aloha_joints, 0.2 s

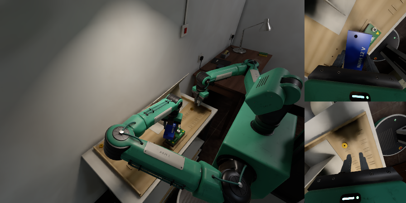R joints 102 71 -98 132 -85 89 -10, 418 -306 125, 1 0 -100, -95 31 0, 24. L joints 107 23 -100 118 102 -80 24, 437 20 140, 0 0 -100, -93 -36 -1, 57. Torso joints 528. Camera 137 567 882, 47 -59 -65, -79 -62 -1
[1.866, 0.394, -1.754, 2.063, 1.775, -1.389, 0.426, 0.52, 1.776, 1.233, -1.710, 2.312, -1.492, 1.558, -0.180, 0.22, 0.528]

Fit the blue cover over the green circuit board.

[1.828, 0.312, -1.724, 2.012, 1.755, -1.405, 0.155, 0.47, 1.776, 1.233, -1.710, 2.312, -1.491, 1.558, -0.180, 0.22, 0.528]
